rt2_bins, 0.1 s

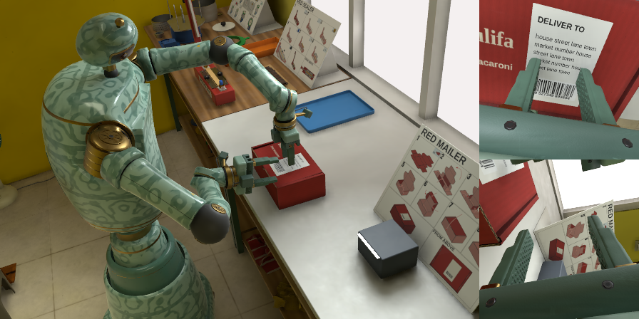R 488 -91 940, 96 22 -16, 15 4 99, 60. L 548 24 894, 0 -1 -100, 22 -98 1, 40. Base. Camera 408 -1283 1845, -1 81 -58, 99 -8 -13

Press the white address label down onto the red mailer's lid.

0 132 115 135 128 128 128 117 127 128 124 128 128 128 162 128 128 128
